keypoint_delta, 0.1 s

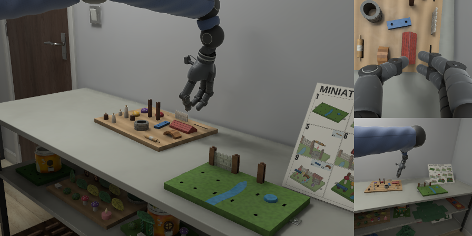R 64 356 1298, -19 94 29, 73 -6 68, 16, tips 0 -20 177, 15 19 178, -15 18 178. Base. Camera 475, 1 30 95, 100 -2 0

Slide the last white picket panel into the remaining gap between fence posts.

R489500538497500498504499503t500500500i500500500 B500500500
